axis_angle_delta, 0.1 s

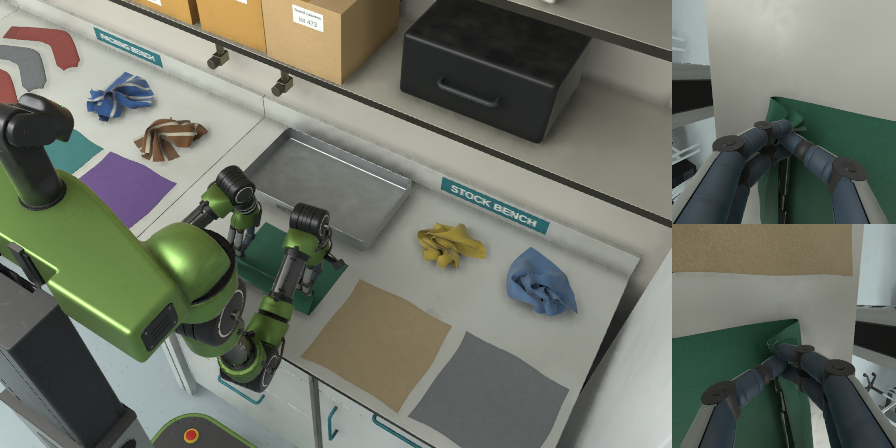R 458 -147 48, -44 0 -90, -90 0 44, 0, tips 0 -7 145, 12 2 147, -12 3 147. L 456 67 47, -43 0 -90, 90 0 -43, 0, tips 0 6 144, 12 -2 146, -12 3 145. Base. Camera -282 -729 1437, 53 35 -77, 54 -84 -1

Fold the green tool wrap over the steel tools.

right position: 0.9 0.0 -1.1; rotation: 0.02 1.00 -0.02 1.7; thumb: 0.0 2.5 -1.5; index: 0.0 -2.1 -1.1; middle: 0.0 -2.0 -1.1
left position: 0.9 0.0 -1.1; rotation: 0.01 1.00 0.00 1.8; gripper: 0.0; thumb: 0.0 -2.3 -1.4; index: 0.0 1.8 -1.1; middle: 0.0 1.7 -1.0
base: 0.0 0.0 0.0
